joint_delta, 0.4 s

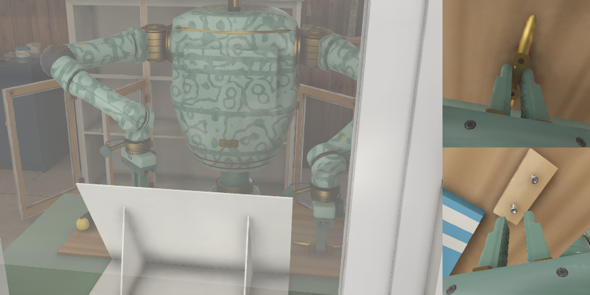R joints 94 46 -116 118 -127 79 -83, 384 -204 85, 0 0 -100, -70 -71 0, 19. L joints 87 44 -113 88 104 -72 -23, 485 276 36, -1 0 -100, -100 -1 0, 11. Torso joints 375. Base. Camera 1629 220 681, -93 -15 -34, -16 99 0

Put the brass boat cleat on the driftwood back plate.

R500500500501500500500500 L514507501513510486505489 B500500500
